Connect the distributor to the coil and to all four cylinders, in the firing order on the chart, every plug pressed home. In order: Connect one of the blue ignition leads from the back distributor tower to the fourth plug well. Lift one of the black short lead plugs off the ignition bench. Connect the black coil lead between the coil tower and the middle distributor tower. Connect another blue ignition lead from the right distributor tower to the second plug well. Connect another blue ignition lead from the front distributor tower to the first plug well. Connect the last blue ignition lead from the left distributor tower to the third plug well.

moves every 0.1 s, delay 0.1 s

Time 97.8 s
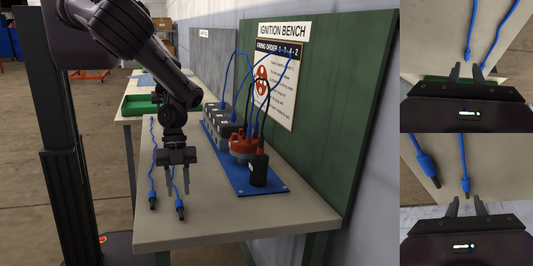C522 R487613407508591458598500518035e466505380 L452612592492590542402500482029e431510620

hold
hold
hold
hold
hold
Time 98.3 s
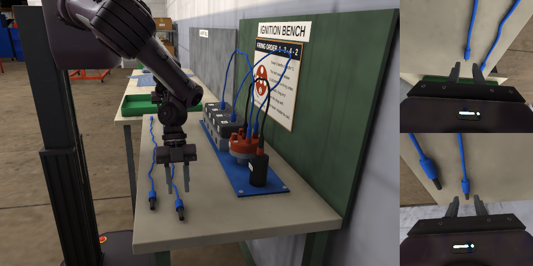C522 R487612410508590458598500519035e466505381 L452613594492590542402500482029e431510620

R499504501 L499504501
R499509502 L498510503e505500498
R499515503499500500500 L498515503e508500497
R500519503 L499518502e507504496
R500519501 L499519501e505507496
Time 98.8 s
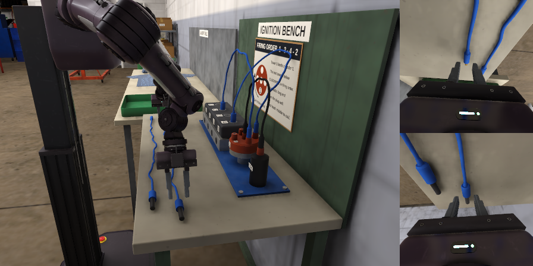C522 R487618410508590457598500518035e468507383 L452618595492590542402500482029e433510619

R499516500 L498517500
R498512500 L498512500
R498507500 L499507500
R499503500 L499503500
hold
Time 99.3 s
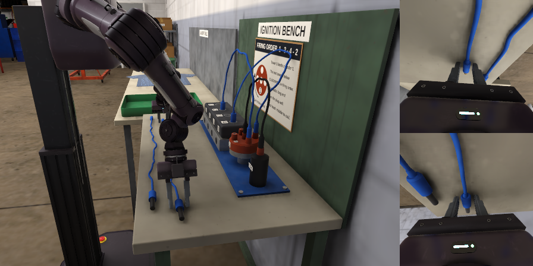C522 R487625410508590457598500518035e470511386 L451625595492590542402500482029e434513618

hold
R499499500500500500465 L500499499500499499471
hold
L499500500500500500500
hold
